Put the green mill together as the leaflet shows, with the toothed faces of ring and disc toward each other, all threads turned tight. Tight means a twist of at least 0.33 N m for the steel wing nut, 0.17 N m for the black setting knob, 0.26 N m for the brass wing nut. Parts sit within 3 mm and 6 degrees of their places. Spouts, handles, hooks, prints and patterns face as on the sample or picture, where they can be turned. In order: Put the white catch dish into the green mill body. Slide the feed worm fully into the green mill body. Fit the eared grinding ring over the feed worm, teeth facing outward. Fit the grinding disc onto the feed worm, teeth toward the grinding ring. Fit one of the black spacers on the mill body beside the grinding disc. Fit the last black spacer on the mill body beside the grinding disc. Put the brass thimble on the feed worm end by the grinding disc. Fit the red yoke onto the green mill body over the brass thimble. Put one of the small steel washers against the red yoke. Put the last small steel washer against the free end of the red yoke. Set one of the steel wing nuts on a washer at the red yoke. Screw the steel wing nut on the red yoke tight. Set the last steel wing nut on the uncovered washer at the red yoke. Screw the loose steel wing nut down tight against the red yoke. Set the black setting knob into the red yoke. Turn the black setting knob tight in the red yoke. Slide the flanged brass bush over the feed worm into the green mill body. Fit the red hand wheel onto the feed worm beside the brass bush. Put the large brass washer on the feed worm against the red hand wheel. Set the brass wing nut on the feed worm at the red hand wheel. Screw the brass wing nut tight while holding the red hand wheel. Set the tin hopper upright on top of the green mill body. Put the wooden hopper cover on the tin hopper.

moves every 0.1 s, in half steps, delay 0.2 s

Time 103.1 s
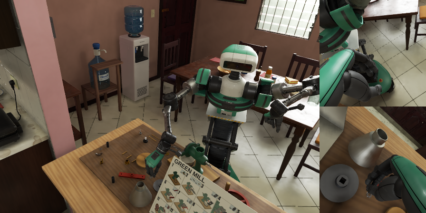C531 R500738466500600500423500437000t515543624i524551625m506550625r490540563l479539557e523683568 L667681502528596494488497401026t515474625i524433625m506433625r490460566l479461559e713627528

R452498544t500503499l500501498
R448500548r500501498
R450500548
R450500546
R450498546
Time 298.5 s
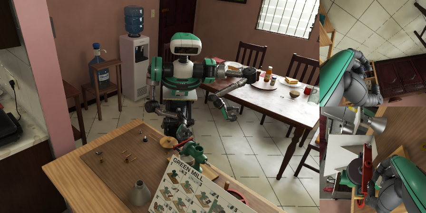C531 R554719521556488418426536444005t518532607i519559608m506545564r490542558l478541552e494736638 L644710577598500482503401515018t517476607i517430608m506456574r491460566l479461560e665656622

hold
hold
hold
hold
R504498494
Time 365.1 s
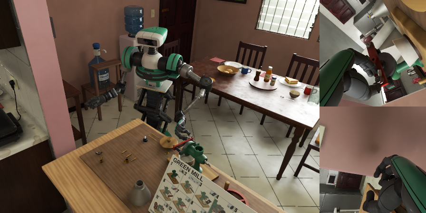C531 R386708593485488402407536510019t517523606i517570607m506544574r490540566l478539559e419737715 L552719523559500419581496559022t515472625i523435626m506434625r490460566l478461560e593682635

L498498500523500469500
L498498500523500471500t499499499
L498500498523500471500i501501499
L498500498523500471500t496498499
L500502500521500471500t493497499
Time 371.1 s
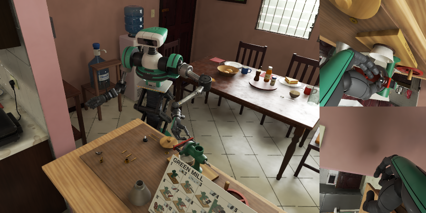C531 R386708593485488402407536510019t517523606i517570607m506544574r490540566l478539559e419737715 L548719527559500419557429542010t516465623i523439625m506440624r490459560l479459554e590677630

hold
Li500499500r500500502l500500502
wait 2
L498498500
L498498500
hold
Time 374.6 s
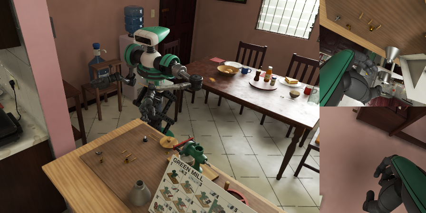C531 R371699667452488413417537541019t517523606i517570607m506544574r490540566l478539559e441740768 L484694539528500404567429520030t515476624i524430625m506430625r490460566l478461560e561671612

B489495421
R498500500 B490496426
B491496432
B492496440
B493496450
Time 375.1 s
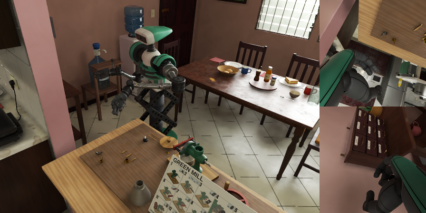C531 R363698709429488430431537563019t517523606i517570607m506544574r490540566l478539559e458740786 L435694555500500400570429500030t515476624i524430625m506430625r490460566l478461560e530671604

B495497460
B496498471
B498499483
B499500491
B500502486
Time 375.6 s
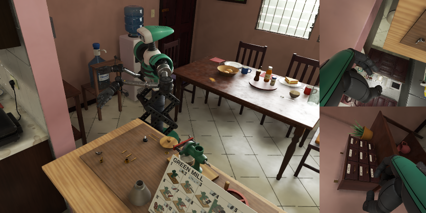C531 R363698733420488442442537573019t517523606i517570607m506544574r490540566l478539559e467740794 L411694569485500401569429489030t515476624i524430625m506430625r490460566l478461560e515671603

B499505471
B499507453
B499509441
B500510433
B500510431
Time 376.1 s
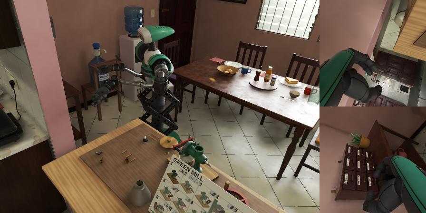C531 R365698745414488450450536578019t517523606i517570607m506544574r490540566l478539559e476740795 L396694577475500403568429482030t515476624i524430625m506430625r490460566l478461560e500671600

B500509435
B499508444
B499506458
B500503475
hold
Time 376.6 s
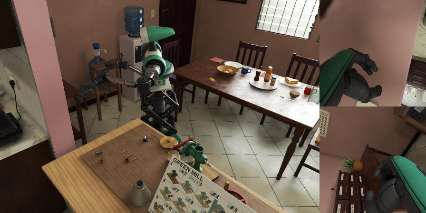C531 R374698771405488472469536588019t517523606i517570607m506544574r490540566l478539559e492740794 L364694601453500412562429467030t515476624i524430625m506430625r490460566l478461560e474671598

hold
hold
hold
hold
L506504490504492508500
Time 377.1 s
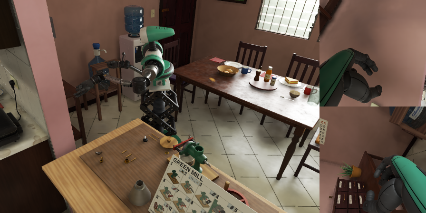C531 R374698773404488473471537588019t517523606i517570607m506544574r490540566l478539559e493740794 L362694603451500413561429466030t515476624i524430625m506430625r490460566l478461560e472671599

L511510479509484514500
L515516473511478520500
L517516471513474521500
L517516469513474521500
L516514467513474523500
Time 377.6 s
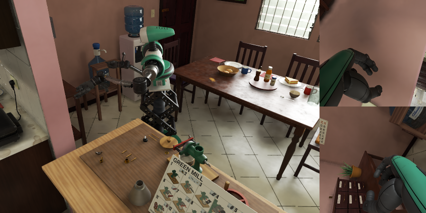C531 R375698773404488473471536588019t517523606i517570607m506544574r490540566l478539559e493740794 L365696599462501408572438470030t515476624i524430625m506430625r490460566l478461560e473672598

L518516467515472523500
L518516467515472523500
L516516467513472523500
L516516467513472523500
L516516467515474523500
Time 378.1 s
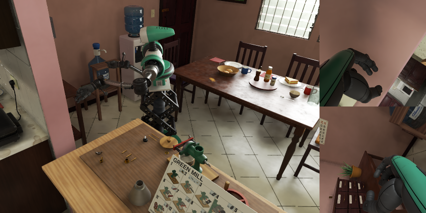C531 R375698773404488473471536588019t517523606i517570607m506544574r490540566l478539559e493740794 L371701589487508401590460485030t515476624i524430625m506430625r490460566l478461560e473673598

L518516467515474521500
L518516465513472521500
L518516465513472523500
L518516465513474523500
L518514465513474523500
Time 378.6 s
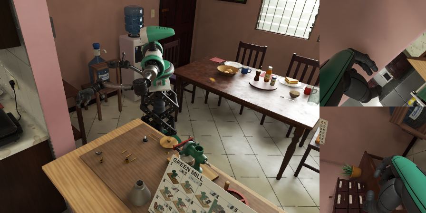C531 R375698773404488473471536588019t517523606i517570607m506544574r490540566l478539559e493740794 L377706580508521402598480504030t515476624i524430625m506430625r490460566l478461560e473674599

L518514465513472523500
L518514465515472523500
L518514465515474521500
L518514463513474521500
L518514463513472523500
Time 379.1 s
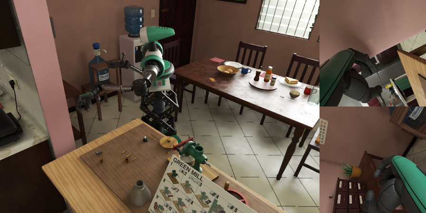C531 R375698773404488473471536588019t517523606i517570607m506544574r490540566l478539559e493740794 L382710572524535409597498524030t515476624i524430625m506430625r490460566l478461560e473675599

L520514465515472523500
L520514465515474523500
L520514463513474523500
L520514463513472523500
L520514463513472521500
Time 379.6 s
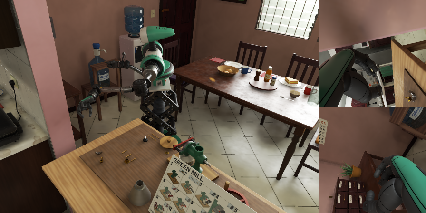C531 R375698773404488473471536588019t517523606i517570607m506544574r490540566l478539559e493740794 L388715562536553423586514550030t515476624i524430625m506430625r490460566l478461560e474675598

L520514463513474521500
L520514463515474523500
L520514463515474523500
L520514463513472523500
L520514463513472523500
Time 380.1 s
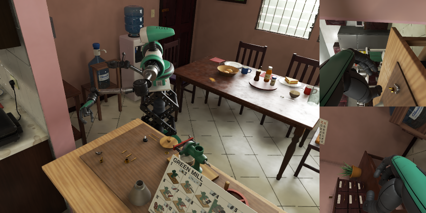C531 R375698773404488473471536588019t517523606i517570607m506544574r490540566l478539559e493740794 L393719554540568439569521569030t515476624i524430625m506430625r490460566l478461560e474675598

L522514463513474523500
L522514463515474523500
L522514463515474523500
L522516463513472523500
L524516463513472521500
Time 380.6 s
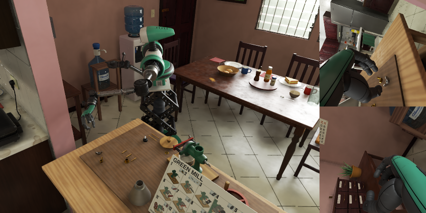C531 R375698773404488473471536588019t517523606i517570607m506544574r490540566l478539559e493740794 L398724545536583458545523586030t515476624i524430625m506430625r490460566l478461560e476675598

L524516463513474521500
L522514463513474523500
L524514463515474523500
L524516463515474523500
L524516463513472523500
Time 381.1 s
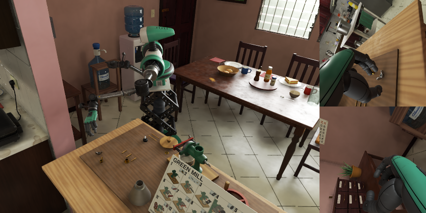C531 R375698773404488473471536588019t517523606i517570607m506544574r490540566l478539559e493740794 L404728536526594477518519596030t515476624i524430625m506430625r490460566l478461560e477674598

L522516465513472523500
L522516465513474521500
L522516465513476521500
L523514469511478520500e496494498
L521512473511480518500
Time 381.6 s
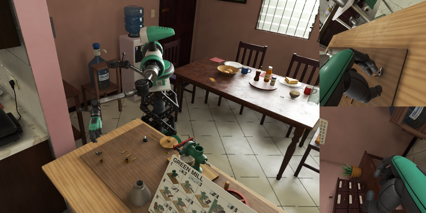C531 R375698773404488473471536588019t517523606i517570607m506544574r490540566l478539559e493740794 L409733527510599493492507599030t515476624i524430625m506430625r490460566l478461560e476675598

L511504483507486512500
L504502494
hold
hold
L494514496500502498500
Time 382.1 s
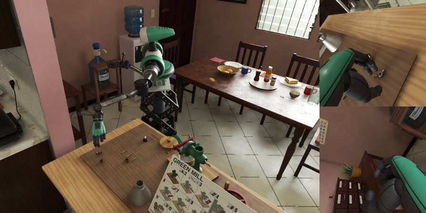C531 R375698773404488473471536588019t517523606i517570607m506544574r490540566l478539559e493740794 L412735523499600500479500598030t515476624i524430625m506430625r490460566l478461560e476674598

L485532489
L479552485498502498500
L479558483498502500500
L485552489
L494536496
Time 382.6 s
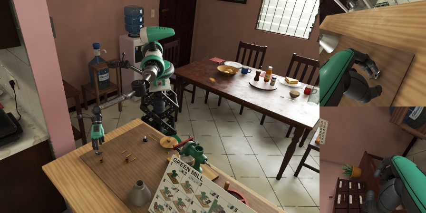C531 R375698773404488473471536588019t517523606i517570607m506544574r490540566l478539559e493740794 L409744520500600500481500598030t515476624i524430625m506431625r490460566l478461560e466680601

L500522500
L502520500m500495504
L504518498502500498500m500493505
Lm500490506
Lm500487506
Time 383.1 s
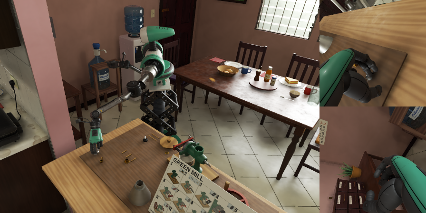C531 R375699774404488473471537588019t517523606i517570607m506544574r490540566l478539559e493740794 L407748520500600499482501598026t515476624i524431625m506437621r490460566l478461560e462682604

Lm500485506
Lm500484506
L510504494m499482506
L510496494m499481506
L510496494m499481506
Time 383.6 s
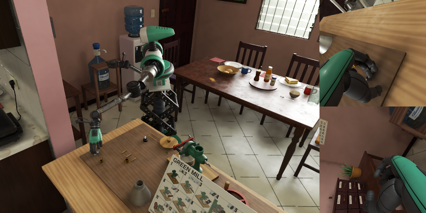C531 R375699774404488473471537588019t517523606i517570607m506544574r490540566l478539559e493740794 L407747520500600499482501598027t515476624i524431625m507437623r490460566l478461560e462682604

Lm499483505
hold
hold
Lm500501500
Lm500504500
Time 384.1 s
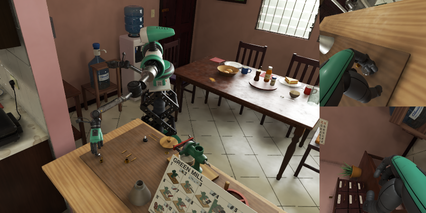C531 R375698773404488473471537588019t517523606i517570607m506544574r490540566l478539559e493740794 L408746519501600499481501598037t515476624i524431625m506417629r490460566l478461560e463681603

Lm500507499
Lt500498500i500503500m500507498
Lt500496500i500505500m500511497
Li500505500
Lt500497500i500505500
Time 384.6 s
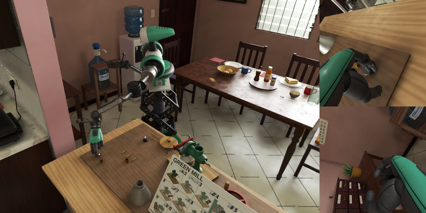C531 R375698773404488473471536588019t517523606i517570607m506544574r490540566l478539559e493740794 L408747519501600499481501598034t515475624i524432625m506420627r490460566l478461560e463681603

Lt500497500i500505500m500506499
Lt500497500i500505500m500501500
Lt500497500i500506500
Lt500497500i500506500
Lt500497500i500506500
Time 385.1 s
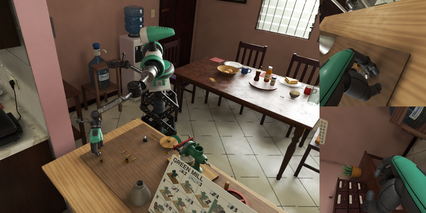C531 R375698773404488473471537588019t517523606i517570607m506544574r490540566l478539559e493740794 L408747519501600499481501598021t515470624i524441626m506426625r490460566l478461560e463681603

Lt500496500i500506500m500501500
Li500505500
Lt499496500
Lt499496500m500501500
Lt500496500m500501500
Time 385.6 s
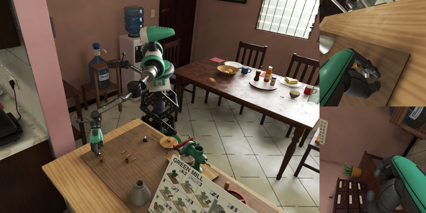C531 R375698773404488473471537588019t517523606i517570607m506544574r490540566l478539559e493740794 L408747519501600499481501598013t515465624i524449626m506425625r490460566l478461560e463681603

Lt500496500m500501500
Lt500496500m500500501
Lt500496500m500500501
Lt500498499i499504499m500502500
Lt501495497i498506498m500504499r500499498l501500498
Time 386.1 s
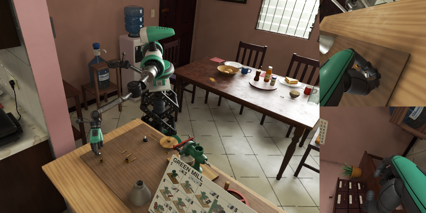C531 R375698773404488473471537588019t517523606i517570607m506544574r490540566l478539559e493740794 L408747519501600499481501598007t515459625i524449626m506424625r490460566l478461560e463681603

Lr500500497
Lt501498499i499502499m500502500l501500497
Lm500501500r500500497
Ll500500498
Li500501500l500499498
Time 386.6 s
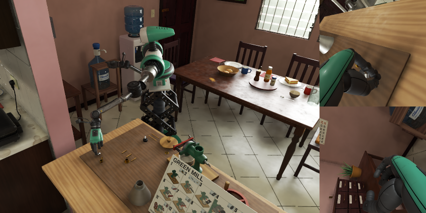C531 R375698773404488473471536588019t517523606i517570607m506544574r490540566l478539559e493740794 L408747519501600499481501598006t514460624i523452625m506425625r490460563l479461557e463681603

Lr499499499
hold
hold
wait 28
L498494502
L498484502
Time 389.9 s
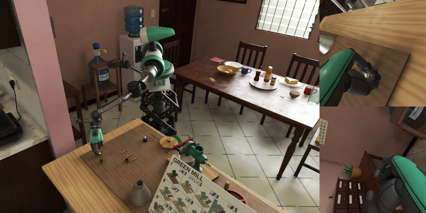C531 R375698773404488473471537588019t517523606i517570607m506544574r490540566l478539559e493740794 L408747519501600499481501598006t514460624i523452625m506425625r490459561l479460555e463681603

L500478502i500500499
L500476500
L500470500t501500501i500498501m500501501r500501505l500501505
L500466500t501497501m500504501
L500460500
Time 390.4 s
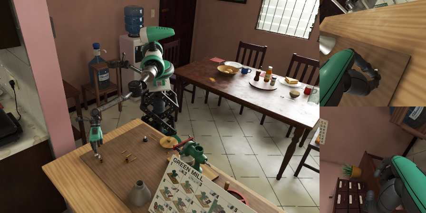C531 R375698773404488473471536588019t517523606i517570607m506544574r490540566l478539559e493740794 L408741519501600500481501598006t514461624i523452625m506427625r490460563l479460558e465679602

L500460500m500505500
L502474500m500506500
hold
Lm500505500
Lm500506500
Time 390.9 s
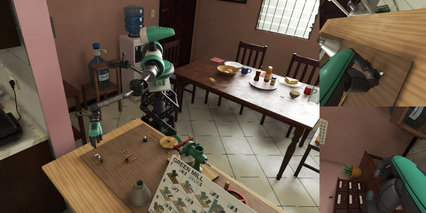C531 R375698773404488473471536588019t517523606i517570607m506544574r490540566l478539559e493740794 L408734519501600500481501598001t514458625i524450626m506435626r490460566l478461560e467676601

Lm500506500
Lm500506500
Lt501500500i501497501m500504499
Lt500511502i501485503m499508494
Lt500527502i500466503m499516475
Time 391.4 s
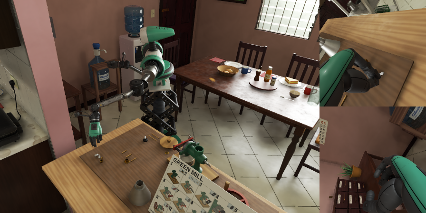C531 R375698773404488473471536588019t517523606i517570607m506544574r490540566l478539559e493740794 L408735519501600500481501598000t514459625i524448626m506443625r490460566l478461560e467677601

Lt501544500i494455500m500514459
Lt501537498i493463497m501505460
Lt501528495m501499477
Lt500515497i496486496
Lm500499496
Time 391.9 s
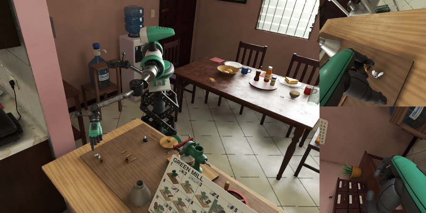C531 R375698773404488473471536588019t517523606i517570607m506544574r490540566l478539559e493740794 L408735519501600500481501598058t515504625i518405627m506457578r490460566l478461560e467677601

hold
Li499497499
L502498500500504500500t500495501i499507501
L508498496500512500500t500489501i500511501
L514500489500522500500t500485501i500511501
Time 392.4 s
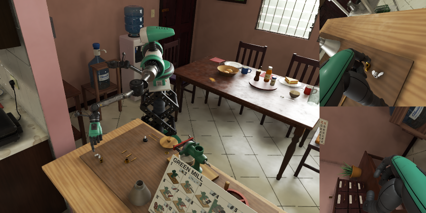C531 R375698773404488473471536588019t517523606i517570607m506544574r490540566l478539559e493740794 L408735519501600500482501598069t515511623i515397624m506456574r490460566l478461560e467676600

L519500485500532502500t500487500i500511500
L523500483500538502500t500487500i500513500
L525498483500540502500t500487500i500512500
L523498483500540500500t500487500i500512500
L525498483502538500500t500489500i500512500
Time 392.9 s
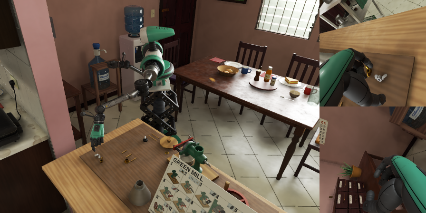C531 R375698773404488473471536588019t517523606i517570607m506544574r490540566l478539559e493740794 L413735515500600499510501599038t515490624i515418625m506456574r490460566l478461560e478674597

L523498483502538500500t500491500i500511500
L523500483500538502500t500492500i500505500
L521498483500536502500t500498500i500504500
L517498487500528502500t500497500
L512498491500518500500i500505499l500500499
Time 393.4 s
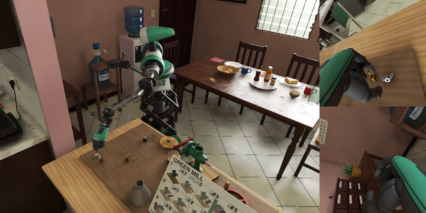C531 R375698773404488473471536588019t517523606i517570607m506544574r490540566l478539559e493740794 L419734511500600500543500590018t515476624i515430625m506457574r490460566l478461560e484672596

Lt500499500i500501500l501500500
L502500500500502500500t500499500
hold
hold
L490514502
